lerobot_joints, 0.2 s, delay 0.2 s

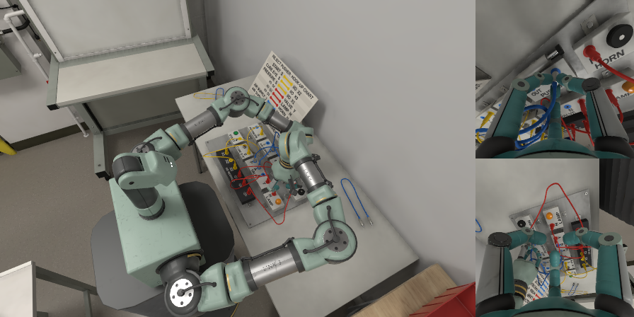R joints 104 13 -87 97 -114 116 93, 448 2 222, 0 0 -100, -68 73 0, 29, tips 0 -23 132, 19 11 133, -20 11 133. L joints 101 16 -120 72 -96 84 -71, 591 127 67, -1 4 -100, -11 -99 -4, 7, tips 0 11 145, 9 -7 146, -11 -5 146. Torso joints 332. Base. Camera 112 -344 1044, 24 52 -82, 91 -42 0
{"right_j1.pos": 103.8, "right_j2.pos": 13.2, "right_j3.pos": -86.8, "right_j4.pos": 97.5, "right_j5.pos": -114.4, "right_j6.pos": 115.9, "right_j7.pos": 93.3, "right_grip.pos": 21, "right_thumb_x.pos": 0.0, "right_thumb_y.pos": -22.9, "right_thumb_z.pos": 132.3, "right_index_x.pos": 19.4, "right_index_y.pos": 11.3, "right_index_z.pos": 132.6, "right_middle_x.pos": -19.7, "right_middle_y.pos": 11.5, "right_middle_z.pos": 132.9, "left_j1.pos": 101.1, "left_j2.pos": 16.5, "left_j3.pos": -120.2, "left_j4.pos": 71.9, "left_j5.pos": -95.8, "left_j6.pos": 83.5, "left_j7.pos": -71.1, "left_grip.pos": 5, "left_thumb_x.pos": 0.0, "left_thumb_y.pos": 11.4, "left_thumb_z.pos": 145.5, "left_index_x.pos": 9.1, "left_index_y.pos": -6.6, "left_index_z.pos": 145.6, "left_middle_x.pos": -11.3, "left_middle_y.pos": -5.4, "left_middle_z.pos": 145.6, "t1.pos": 331.6, "forward.pos": 0.0, "left.pos": 0.0, "turn_left.pos": 0.0}

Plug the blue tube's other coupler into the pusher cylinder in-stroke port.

{"right_j1.pos": 103.8, "right_j2.pos": 13.2, "right_j3.pos": -86.9, "right_j4.pos": 97.2, "right_j5.pos": -114.4, "right_j6.pos": 115.9, "right_j7.pos": 93.1, "right_grip.pos": 21, "right_thumb_x.pos": 0.0, "right_thumb_y.pos": -23.1, "right_thumb_z.pos": 132.2, "right_index_x.pos": 19.5, "right_index_y.pos": 11.3, "right_index_z.pos": 132.7, "right_middle_x.pos": -20.2, "right_middle_y.pos": 11.1, "right_middle_z.pos": 133.0, "left_j1.pos": 99.8, "left_j2.pos": 16.2, "left_j3.pos": -120.4, "left_j4.pos": 71.2, "left_j5.pos": -96.2, "left_j6.pos": 82.6, "left_j7.pos": -70.9, "left_grip.pos": 3, "left_thumb_x.pos": 0.0, "left_thumb_y.pos": -4.6, "left_thumb_z.pos": 136.5, "left_index_x.pos": -12.5, "left_index_y.pos": 6.7, "left_index_z.pos": 130.5, "left_middle_x.pos": 10.0, "left_middle_y.pos": 6.3, "left_middle_z.pos": 131.6, "t1.pos": 331.4, "forward.pos": 0.0, "left.pos": 0.0, "turn_left.pos": 0.0}
